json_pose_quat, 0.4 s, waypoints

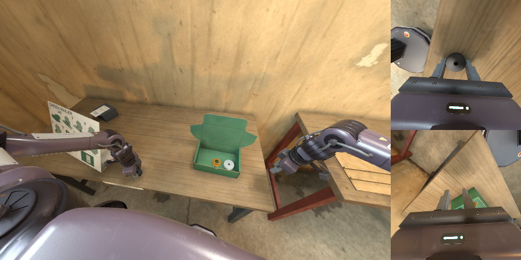R 498 -218 164, 9 18 -98, -89 46 0, 30. L 308 435 15, 0 0 -100, 87 50 0, 47. Base. Head 20 48. Camera 129 28 709, 63 23 -75, 34 -94 0
{"right": {"position": [0.498, -0.218, 0.164], "rotation": [0.085, -0.517, 0.850, 0.052], "gripper": 0.030}, "left": {"position": [0.308, 0.435, 0.015], "rotation": [0.001, -0.501, -0.865, 0.001], "gripper": 0.047}, "base": [0.000, 0.000, 0.000], "head": [0.348, 0.837]}

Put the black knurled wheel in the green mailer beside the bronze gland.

{"right": {"position": [0.498, -0.218, 0.163]}, "left": {"position": [0.308, 0.435, 0.057], "gripper": 0.037}}
